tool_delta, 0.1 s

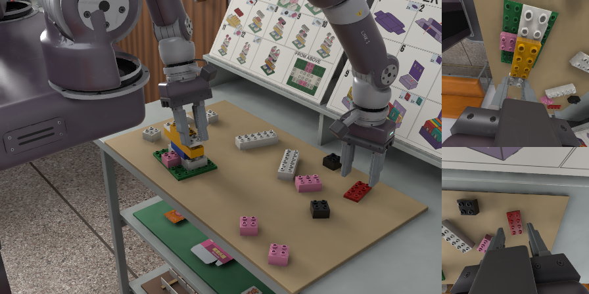R 271 583 906, 0 100 0, 78 0 -62, 48. L -60 541 985, 17 94 -28, 85 0 52, 31. Base. Camera 639, 0 50 87, 100 1 0

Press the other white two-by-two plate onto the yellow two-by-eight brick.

R500500500 L500501501500500500469 B500500500
